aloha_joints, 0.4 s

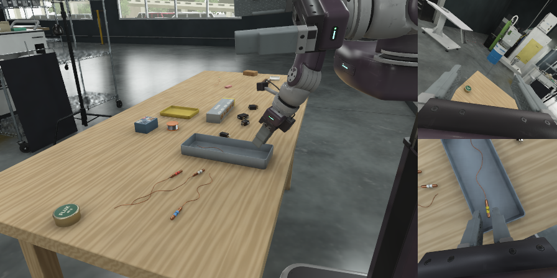R joints -56 20 87 51 118 -32 138, 339 36 79, 43 -21 -88, -42 -91 1, 22. L joints 66 -4 49 127 -60 -82 -149, 361 400 415, 99 12 -7, 14 -90 41, 94. Torso joints 873. Base. Camera 315 827 431, 20 -89 -41, -98 -21 -2
[1.157, -0.074, 0.848, 2.217, -1.048, -1.423, -2.594, 1.00, -0.976, 0.351, 1.523, 0.899, 2.053, -0.565, 2.402, 0.23, 0.873, 0.000, 0.000, 0.000]

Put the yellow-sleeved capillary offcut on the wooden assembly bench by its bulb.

[1.158, -0.075, 0.847, 2.218, -1.049, -1.424, -2.593, 1.00, -0.888, 0.597, 1.485, 0.726, 1.934, -0.516, 2.447, 0.23, 0.873, 0.000, 0.000, 0.000]
